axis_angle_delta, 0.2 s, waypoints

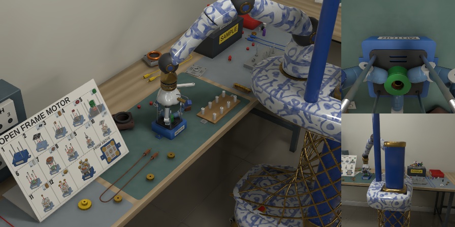R 366 439 48, 0 0 -100, 50 87 0, 29, tips 0 -23 130, 20 10 132, -19 9 131. Base. Camera -583 1631 1257, 49 -62 -61, -78 -62 0

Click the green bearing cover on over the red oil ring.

position: 0.1 -0.3 -0.8; rotation: -0.81 0.44 -0.38 0.3; gripper: 1.4; thumb: 0.0 0.9 -0.5; index: -1.0 -0.7 -0.6; middle: 0.9 -0.7 -0.6
base: 0.0 0.0 0.0
